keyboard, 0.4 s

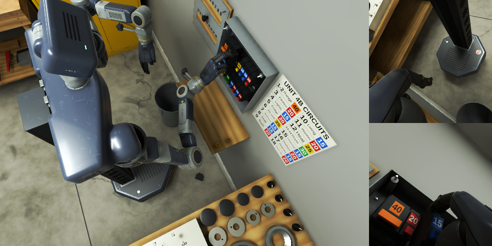R 214 729 609, 91 1 42, 0 -100 3, 68, tips 13 5 125, 24 88 125, 6 88 125, -10 43 56, -22 42 51. L -163 845 700, 4 92 39, 3 -39 92, 96, tips 15 13 123, 24 -101 126, 6 -106 125, -10 -40 66, -22 -39 60. Base. Camera 1989, 3 92 39, 100 -3 0

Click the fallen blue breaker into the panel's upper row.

R> d2 w1 i1 x14
